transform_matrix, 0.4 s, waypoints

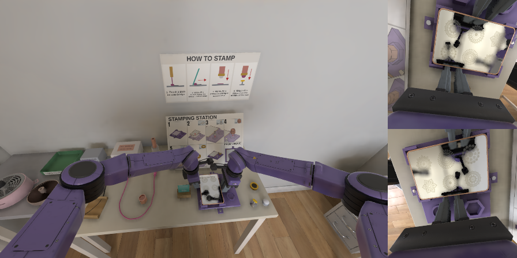R 508 -148 809, -3 19 -98, 100 9 -2, 14. L 529 -17 808, 1 -18 -98, -100 -10 0, 14. Base. Camera 136 -1 1465, 78 -1 -62, -1 -100 0
right matrix: -0.088 0.996 -0.034 0.508 0.978 0.093 0.187 -0.148 0.190 -0.016 -0.982 0.809; gripper: 0.014
left matrix: 0.097 -0.995 0.013 0.529 -0.979 -0.098 -0.179 -0.017 0.180 0.004 -0.984 0.808; gripper: 0.014
base: 0.000 0.000 0.000

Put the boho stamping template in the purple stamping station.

right matrix: -0.092 0.995 -0.035 0.508 0.976 0.097 0.195 -0.145 0.198 -0.016 -0.980 0.808
left matrix: 0.096 -0.995 0.011 0.528 -0.978 -0.097 -0.187 -0.020 0.187 0.007 -0.982 0.807
